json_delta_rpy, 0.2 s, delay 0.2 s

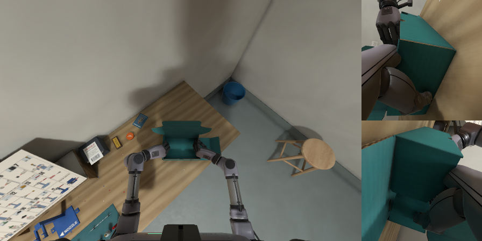R 381 -108 54, 90 22 -37, -20 98 8, 0, tips 14 39 124, 21 55 126, 5 53 126, -11 47 121, -28 49 109. L 355 108 24, 60 -18 -78, 11 98 -15, 5, tips 18 -38 123, 21 -58 125, 5 -59 125, -12 -60 121, -31 -61 109. Base. Head 0 69. Camera 216 0 851, 36 0 -93, 0 -100 0

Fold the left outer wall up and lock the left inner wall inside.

{"right": {"grip": 0.06, "thumb": {"thumb_x": -0.3, "thumb_y": -5.3, "thumb_z": 0.3}, "index": {"index_x": 0.2, "index_y": 4.9, "index_z": 0.2}, "middle": {"middle_x": 0.0, "middle_y": 3.8, "middle_z": 0.6}, "ring": {"ring_x": -0.1, "ring_y": 3.7, "ring_z": -0.3}, "little": {"little_x": -1.2, "little_y": 3.9, "little_z": 0.0}}, "left": {"grip": 0.00}}
